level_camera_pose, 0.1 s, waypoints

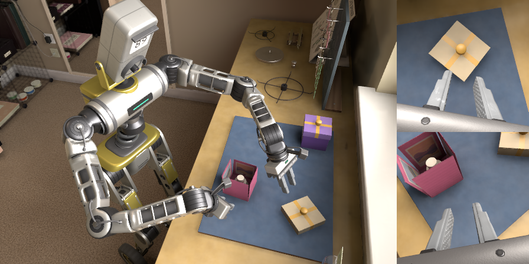R 49 949 623, 46 77 45, 71 0 -71, 30. L 263 929 673, 33 90 -30, -67 -1 -75, 34. Base. Camera 1073, -3 70 71, 100 5 0
R512737406546577545571500429030 L566732418533590470433499425034 B500500500

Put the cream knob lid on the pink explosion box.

R512737406545577545570500429030 L577742411538585463430500428034
